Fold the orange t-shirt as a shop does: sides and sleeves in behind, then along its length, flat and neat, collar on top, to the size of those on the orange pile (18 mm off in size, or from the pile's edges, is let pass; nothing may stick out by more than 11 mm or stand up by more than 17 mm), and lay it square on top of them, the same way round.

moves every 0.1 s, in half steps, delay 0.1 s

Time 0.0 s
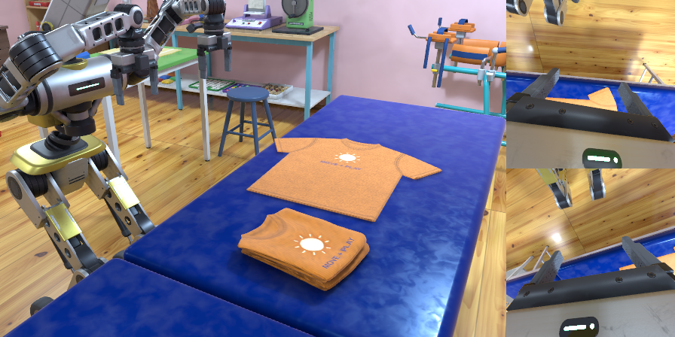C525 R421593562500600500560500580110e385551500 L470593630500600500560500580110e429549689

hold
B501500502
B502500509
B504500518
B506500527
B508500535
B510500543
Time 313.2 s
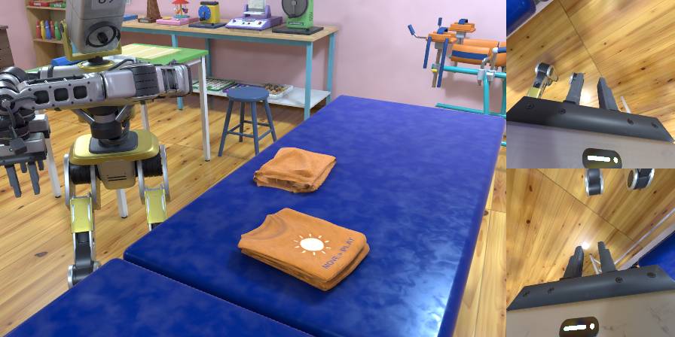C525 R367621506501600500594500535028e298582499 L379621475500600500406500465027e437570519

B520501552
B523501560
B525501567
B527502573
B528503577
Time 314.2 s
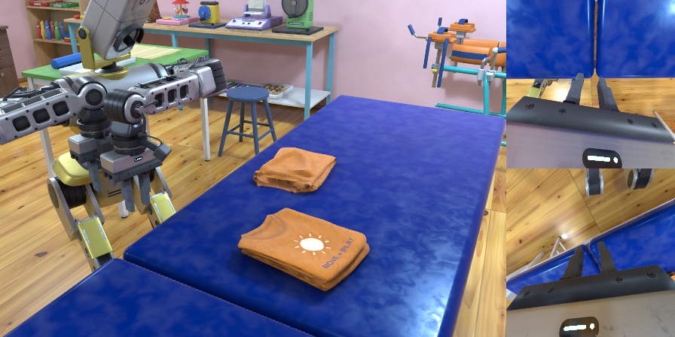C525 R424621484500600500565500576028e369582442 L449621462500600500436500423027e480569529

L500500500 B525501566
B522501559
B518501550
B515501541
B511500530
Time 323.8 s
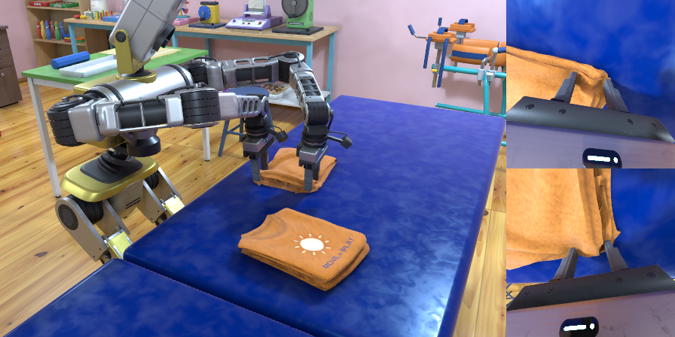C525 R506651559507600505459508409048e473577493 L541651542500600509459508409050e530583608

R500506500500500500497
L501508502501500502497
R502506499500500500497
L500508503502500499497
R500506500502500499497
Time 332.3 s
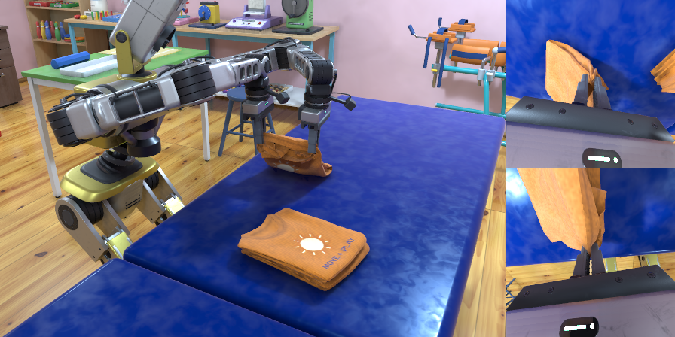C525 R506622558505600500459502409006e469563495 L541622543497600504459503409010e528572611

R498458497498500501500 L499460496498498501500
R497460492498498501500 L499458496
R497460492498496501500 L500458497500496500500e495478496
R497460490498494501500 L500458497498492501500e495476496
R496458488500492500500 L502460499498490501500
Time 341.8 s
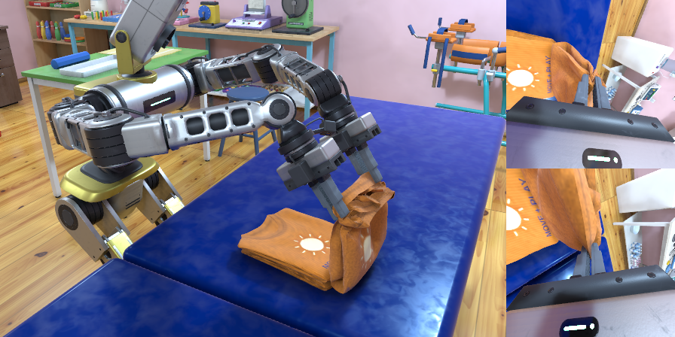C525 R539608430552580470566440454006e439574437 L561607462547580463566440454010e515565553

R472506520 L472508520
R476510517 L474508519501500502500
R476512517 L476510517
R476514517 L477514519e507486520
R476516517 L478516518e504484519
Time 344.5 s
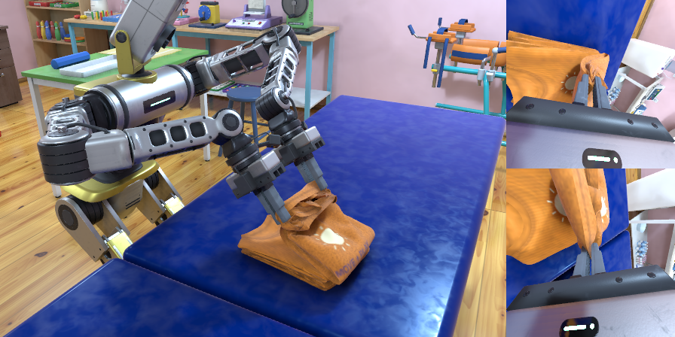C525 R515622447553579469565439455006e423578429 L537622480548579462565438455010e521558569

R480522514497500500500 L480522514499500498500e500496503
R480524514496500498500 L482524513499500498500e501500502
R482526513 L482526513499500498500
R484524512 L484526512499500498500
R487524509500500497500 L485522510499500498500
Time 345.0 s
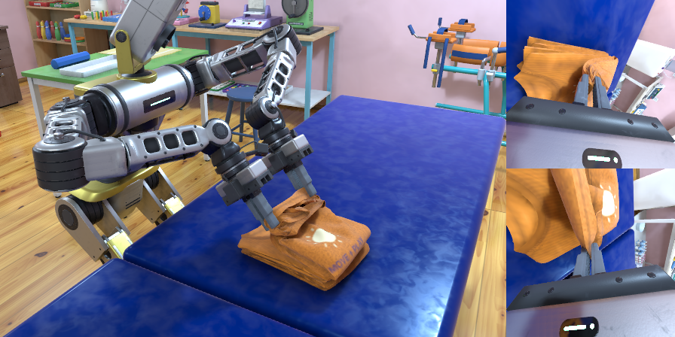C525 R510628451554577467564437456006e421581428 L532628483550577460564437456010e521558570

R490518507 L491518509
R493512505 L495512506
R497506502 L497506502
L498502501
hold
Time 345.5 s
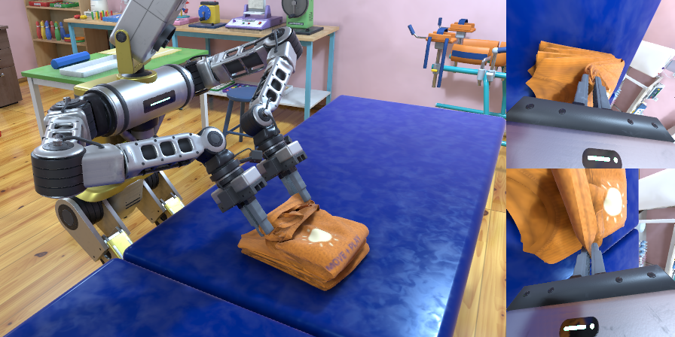C525 R508632452555577468563436456006e420583428 L530632485550577460563436456010e522559569

R500500500
L500500500499500498500
hold
hold
R498502501500500503500 L498502501502500503500
R498504501502500506500 L498504501505500507500
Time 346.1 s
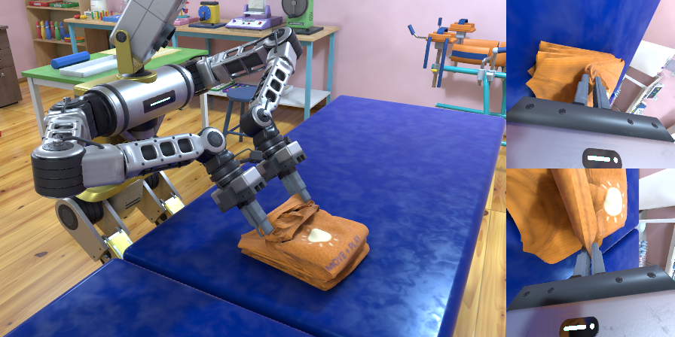C525 R508632453555577468563436456006e420583428 L530632485550577460563436456010e522560569

R498506501506500508500 L498506501506500508500
R498508501507500510500 L498508501507500510500
R497510502508500511500 L497510502508500511500
R497510502509500513500 L497510502509500513500
R497510502509500513500 L497510502509500513500
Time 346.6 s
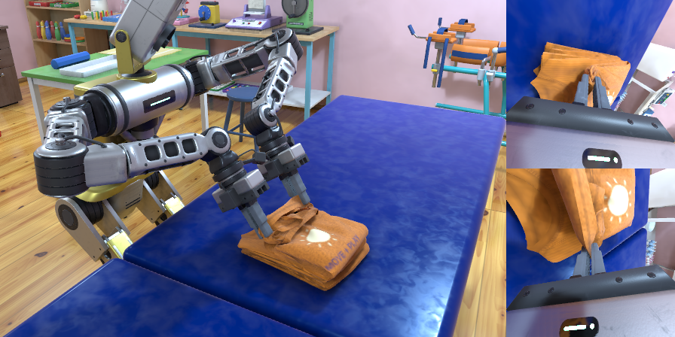C525 R508634453548583472568445452006e422582428 L530634485543583465568445452010e522561569

R497510502509500513500 L497510502508500514500
R497510502509500513500 L497510502506500513500
R497510502506500513500 L497508502508500511500
R497508502505500511500 L497508502507500510500e498502494
R498506501505500507500 L498506501506500508500
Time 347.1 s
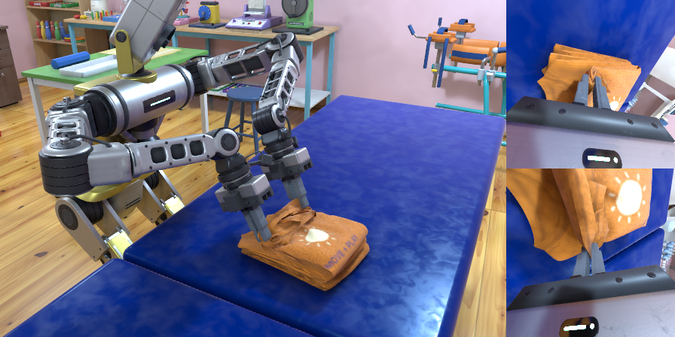C525 R507637454538590479574457449006e424582429 L529636486533590472574456449010e522563568

hold
R500502500501500502500 L498502501
hold
hold
hold
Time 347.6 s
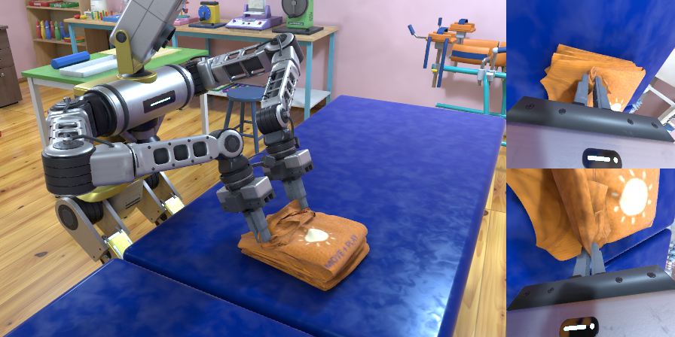C525 R507637454536591480575459448006e424582429 L529637486531591473575459448010e522563568

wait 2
R499500498500500500536 L500500500500500500532
hold
R500500500
L500502500
hold
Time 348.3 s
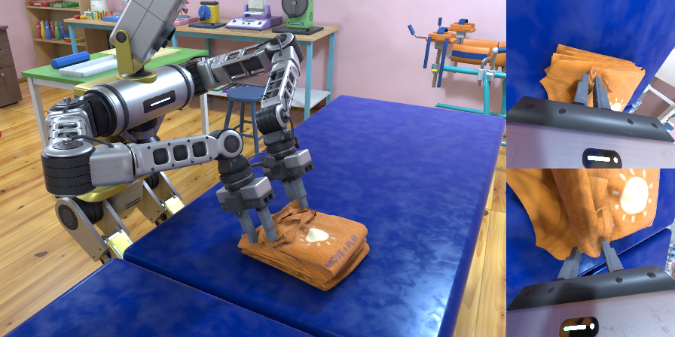C525 R507637454536591480575459448042e424582429 L529637486531591473575459448024e522563568

hold
hold
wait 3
L500500500501500502500
R497500502501500502500e501490502 L497500502502500503500
R493500505503500505500e501490502 L495500503502500503500
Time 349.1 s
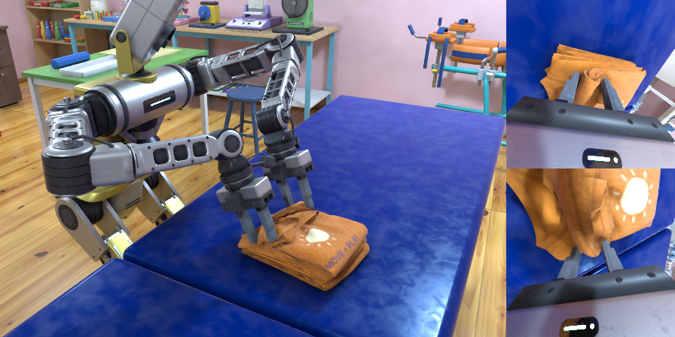C525 R506637454535592481575460448042e424582429 L528637486530592474575460448042e522563568

R492500506505500507500 L493500507503500505500
R493500505505500507500 L493500507505500507500
R493502505503500505500 L493502505505500507500
R493502505502500503500 L495502503
L497502502501500502500
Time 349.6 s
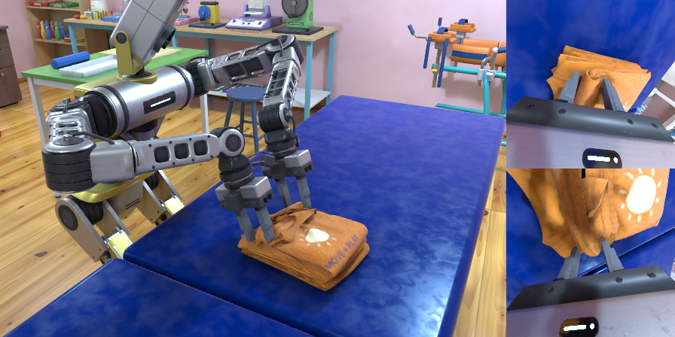C525 R504637455531594484577465446042e424581429 L527637487526594477577465446042e523564568

R498500501501500502500 L498500501
hold
hold
R500500500501500502514 L500500500502500503513
R500500500503500505500 L500500500503500505500
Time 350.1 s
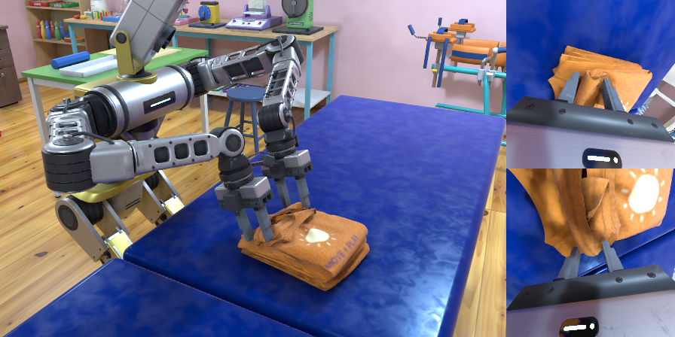C525 R504637455530594485577467446055e425581429 L527637488525594477577467446053e523564568

R500502500506500508500 L500502500506500508500
R498502501507500510500 L498502501507500510500
R497502502508500511500 L497502502508500511500
R498500504508498511500 L495502503508500511500
R496500505508498511500 L495502503508500511500
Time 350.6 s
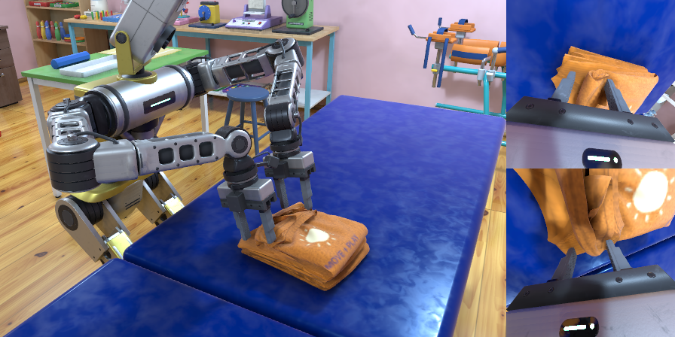C525 R504638456521597491580477445056e427581430 L526638488517597484580477444055e523566567

R493502505505500511500 L493502505505500511500
R491502504505500511500 L492502506507500510500
R490502507507500510500 L490502507506500508500
R485502510506500508500 L483502510506500508500e499496498
R479502515505500507500 L479502515506500508500
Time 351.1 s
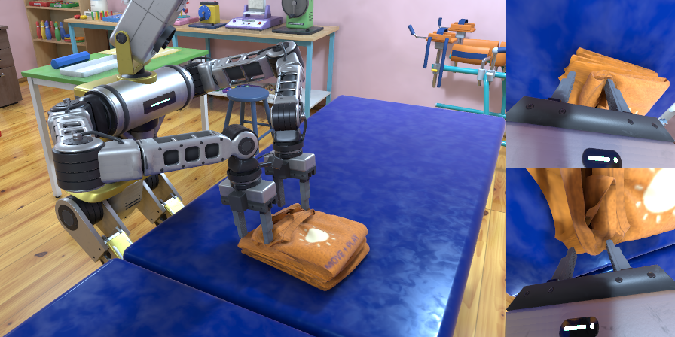C525 R501638458512599497582488444056e428581431 L523638490508599489581487443055e523568566

R471502521505500507500 L472502520505500507500
R469504522503502505500 L470504524503500505500
R474502519502500503500 L475502520503500505500
R482500513502500503500 L480500514
R490500507 L490500507
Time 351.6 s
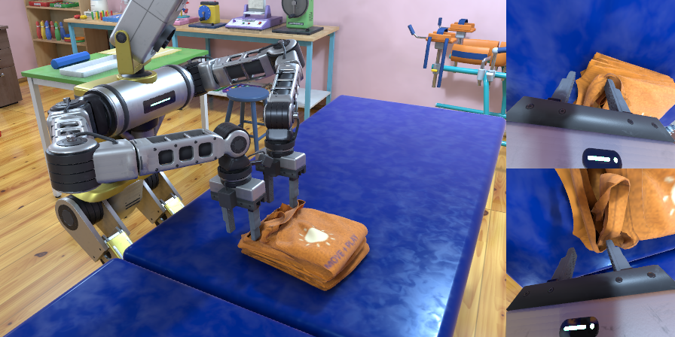C525 R495639462508600500582493443056e426582430 L517639495504600493582493443055e524567569

hold
hold
hold
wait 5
R495502503 L495502503
R490502507 L490502507501500502500
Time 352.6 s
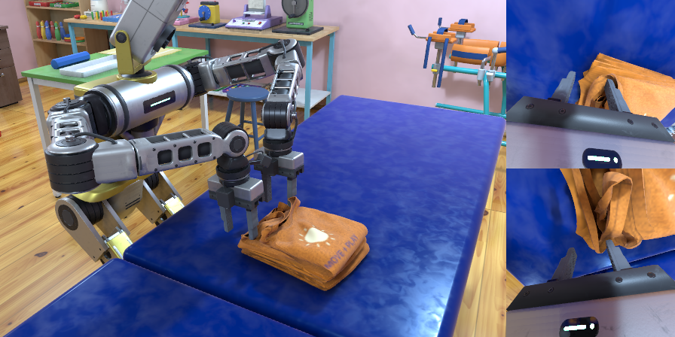C525 R494639463508600500582493443056e426582429 L516639495503600493582493443055e524567569

R484504512501500502500 L484504512
R480504514502500503500 L479504515502500503500
R477504516502500503500 L477504516502500503500e500492507
R477502516502500503500 L477502516502500503500
R476502517502500503500 L477502516502500503500
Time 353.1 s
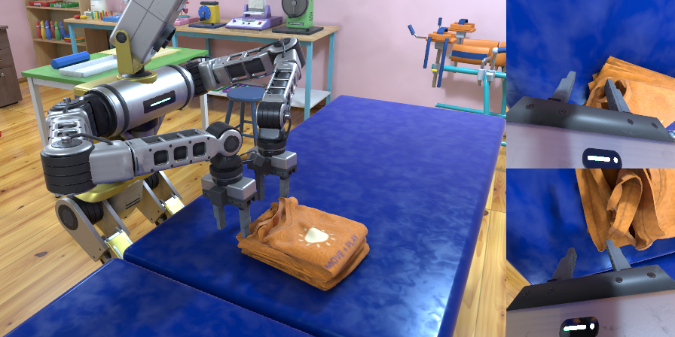C525 R489640467506600502582496443056e424582429 L511640499501600494582496443055e524566570

R477502516502500503500 L477502516502500503500
R477502516502500503500 L477502516502500503500
R477500516502500503500 L477500516502500503500
R482500513502500503500 L482500513502500503500
R487500509 L487500509
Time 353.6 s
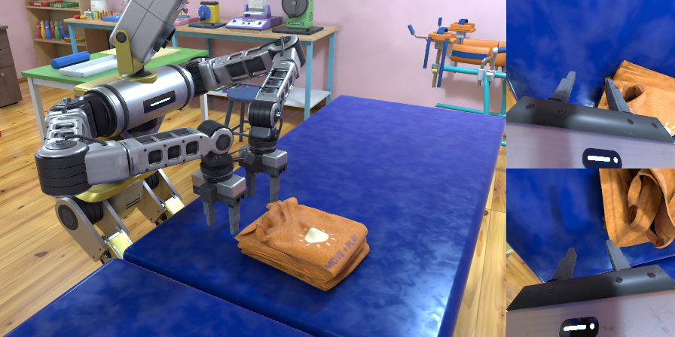C525 R483640471503600503582499443056e422582428 L505640503498600496582499443055e525565572

R493500505501500502500 L493500505
hold
hold
hold
R500490500500500500495 L500490500501500502495
R500478500 L500478500
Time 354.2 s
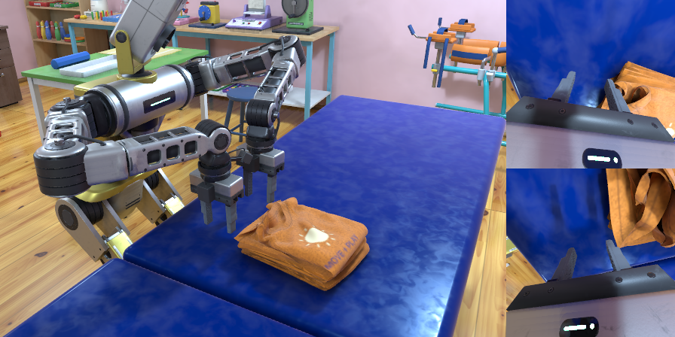C525 R482640472502600504582500443056e422582428 L504640504498600497582500443054e525565573

R500464500500500500495 L500464500500500500495
R500456500 L500456500e494476509
R500452500500500500495 L500452500500500500495e491472509
R500454500 L502454499
R504458495500500500495 L502458496500498500495
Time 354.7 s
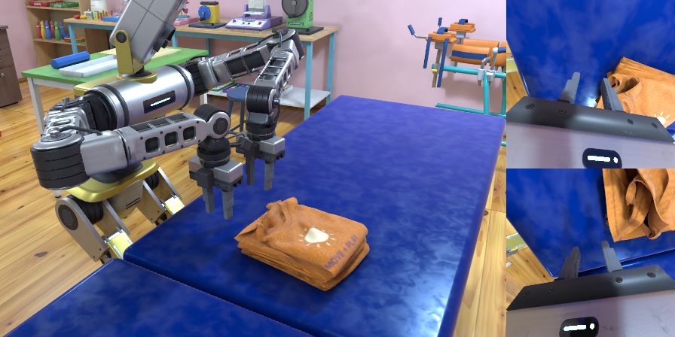C525 R482629472503600504582500443040e421577428 L504629504498600497582500443040e523559574

R507460490e501476504 L506460491
R513464484 L512464482500500500500
R519466474 L518466473
R525470465 L525470465
R527472462 L528474463
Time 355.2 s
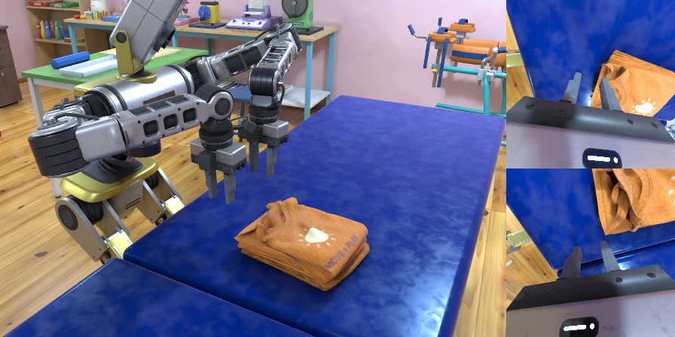C525 R485619467503600504582500443035e422573429 L507619499498600497582500443035e521557571

R522480469500500500497 L522480469500500500497
R515488477500500500497 L515488477
R508494487 L508494487
R504498495
hold
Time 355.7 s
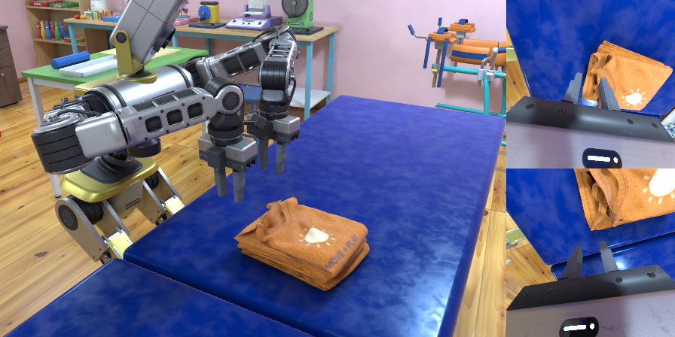C525 R489615461502600504582500443032e423572430 L512615493497600497582500443032e520558567

hold
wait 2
R503506508500500500528 L500504503498500501528
R507514517502500499500 L499510506497502502500e504498512
R511522526505502497500 L498516511495502503500
R515526531508502494500 L495520513493502505500
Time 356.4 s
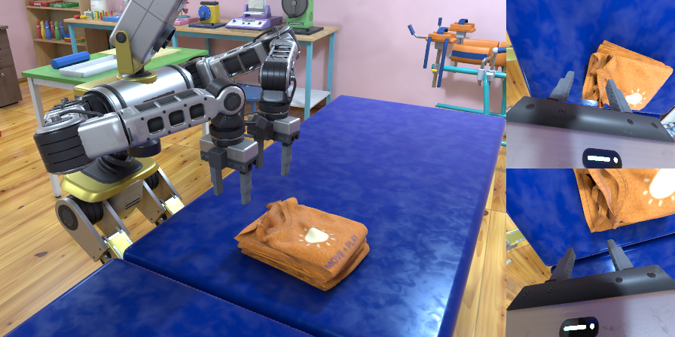C525 R491617463503600505582500443060e424574430 L512617494497600495582500443060e521558569

R517530534510502493500 L495526513492502506500
R519532533510502493500 L495528513490502507500
R517530527510502493500 L495530511489502508500
R511528519510502493500 L496528505490502507500
R512526506507502495500 L498530501493502505500
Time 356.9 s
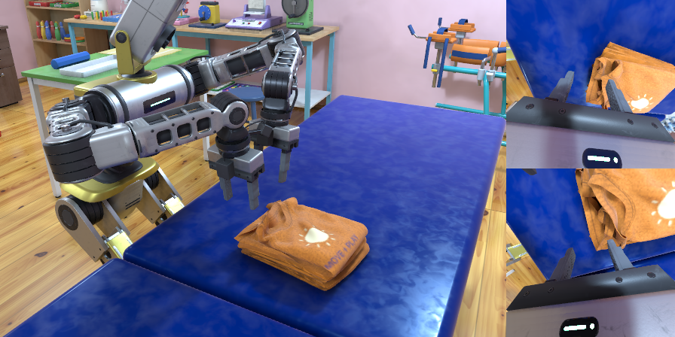C525 R495625471509599513581500442060e426579430 L510624497490599487581500441060e525563576

R513524494 L502530499
R518520487 L504530499
R520518486 L505528497
R515518490 L503526498
R507520495 L502526499e502506499
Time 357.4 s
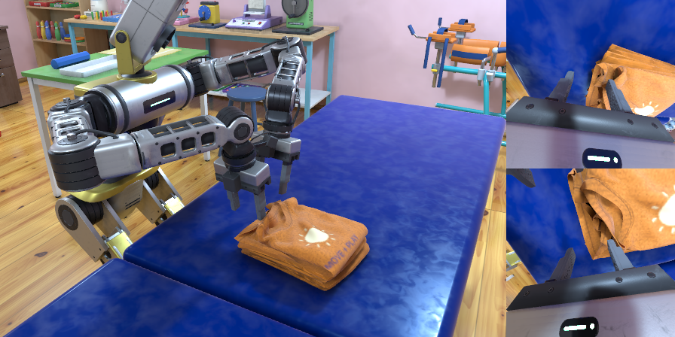C525 R499631469511598515581501441060e428582430 L511632497489598485581500441060e526568576

R502520499 L500524500e500504497
R500520500 L499524498
R500520500 L500522500
R500518500 L502518499
R500512500 L502512499
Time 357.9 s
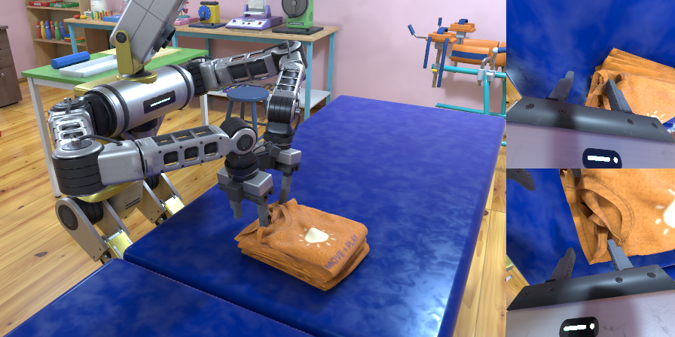C525 R500636469511598515581500441060e428584430 L511638497489598485580500441060e527570575

R500508500 L500508500
hold
R500502500
hold
hold
R498504501 L500502500
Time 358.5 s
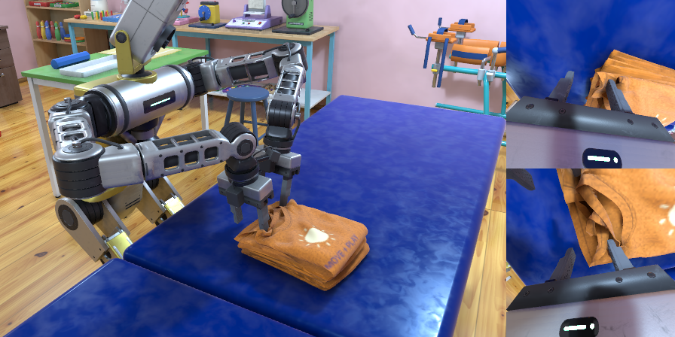C525 R500638469511598515581500441060e428584430 L511639497489598485580500441060e527570575

R497506502 L498506501
R495510506 L495508503
R491512509 L493510505
R486512512 L493508505
R484508516e493494497 L493506507
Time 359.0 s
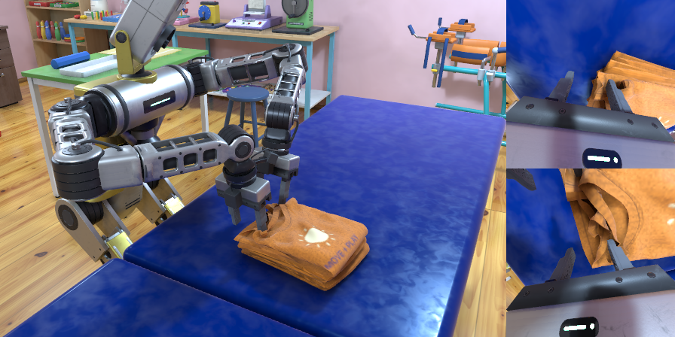C525 R498640471511598515581500441060e427585430 L510641497489598485581500441060e527571575

R481508518 L491504509
R479508519 L490506507
R481508518 L490506507
R483506517 L487506509
R484504516 L485508510
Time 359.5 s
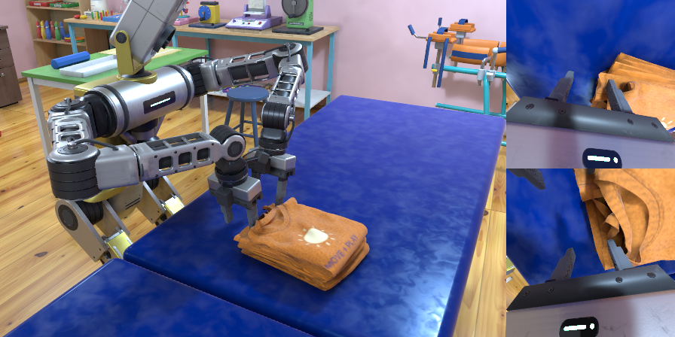C525 R493641475511598515581500441060e426585429 L508641499490598484580499441060e527571577

R484504516 L488508511
R484504516 L488508511
R482504516 L485508510e501496504
R482504516 L484508512e500494503
R482504516 L482508513502500503500
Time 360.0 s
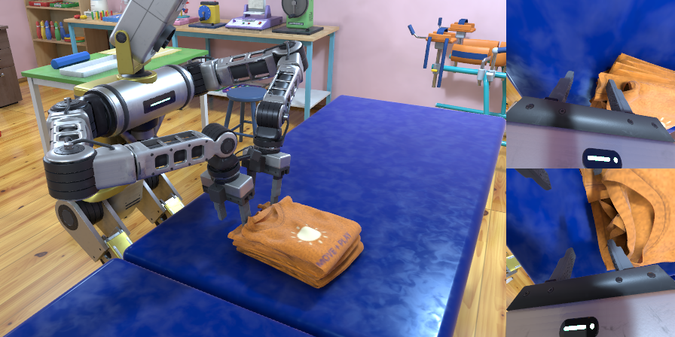C525 R489641479512598515581499441060e424584429 L505641502490598484581498441060e527569578

R483504514 L482508513
R485504513 L484508512
R488504511 L487508509
R491504509 L487508506
hold
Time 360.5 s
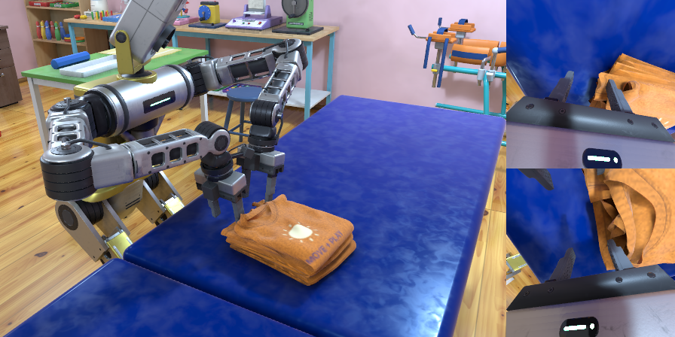C525 R486641482512598515580499441061e424584429 L502641504490598484581498441060e527568579

hold
hold
hold
R497492502501500502495 L495498503504500502495
R496480501500500503500 L493486505
R496466498495500503500 L495468503504500499495
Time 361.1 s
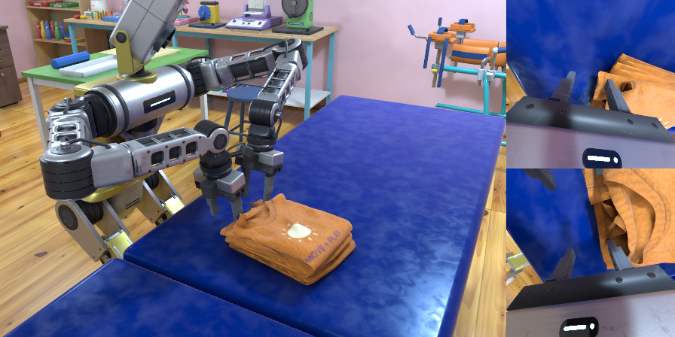C525 R485640482511598514580500441055e423584429 L501640504490598485581499441055e527568579

R498456497493500505495 L500456503506500498500
R500454493492500503500 L503456500507500495496
R502460486494500502496 L508460497504500492500e488470494
R508464480493500500500 L516464491503500493500e488470494
R515468472492500499500 L525466487503500493500e491480491
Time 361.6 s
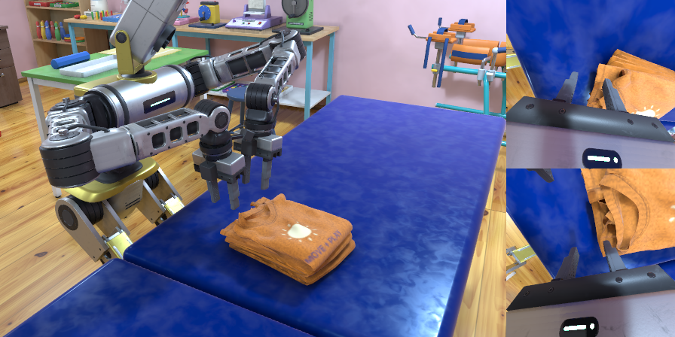C525 R485629480509599508580498441046e425578430 L503629504495599489581498441046e525561578

R522470465492500499500 L536470482501500492500
R526474457492500499500 L541472476501500492500
R531478451493500500500 L548476471501500492500
R535482449493500500500 L550482470501500492500
R530488456494500499500 L543488474
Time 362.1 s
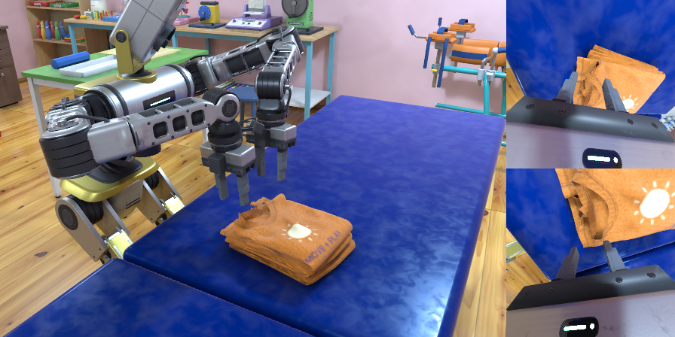C525 R493622468509600501580493441046e426575430 L514622497502600491580493441046e523559573

R521494468496500498500 L531492481499500496500
R512498482 L517496490
hold
hold
hold
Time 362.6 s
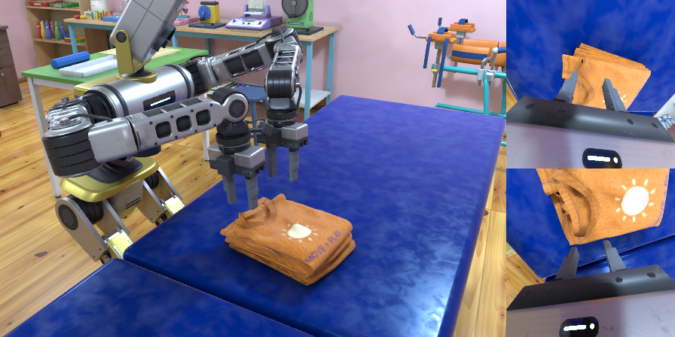C525 R495621464510600500580492441046e426574431 L518621495504599491580491441046e522560572

R497504502499500498496 L498506501500500500496
R493508505 L496510501499500498500e497494500
R489514508499500498500 L492516503
R487518509498500497500 L489518505498500497500
R486522508 L490524507
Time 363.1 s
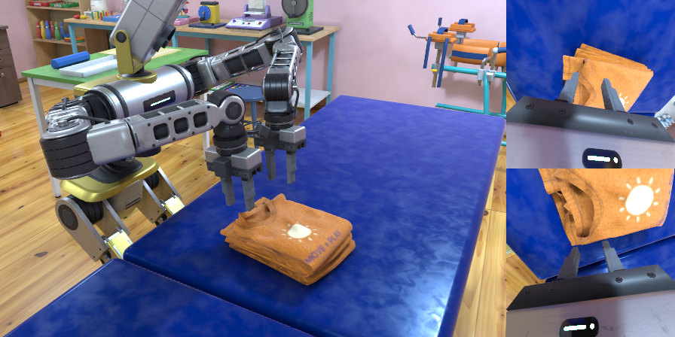C525 R493624465512599498580489441042e425576430 L517624495505599490580490441042e522560572

R486524508498500497500 L492526506498500497500
R490526507498500497500 L493528505498500497500
R493526505498500497500 L495526503498500497500
R497526502e496504498 L498526501
R498528501 L500528500
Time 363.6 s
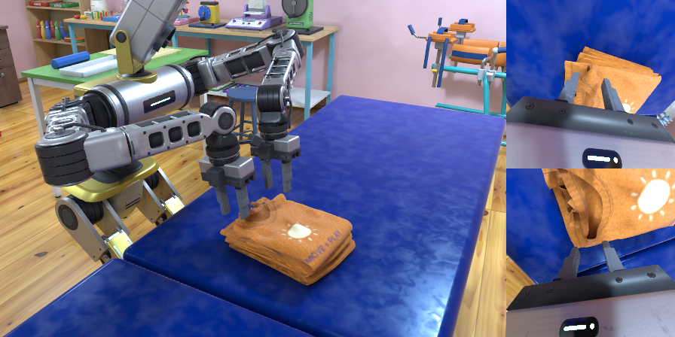C525 R491631466514599496580486442042e423578429 L515631497508599488580487441042e524562573

R500528500 L500528500
R500528500 L500528500
R500528500 L500526500
R502526499 L500524500
R502520499 L500520500
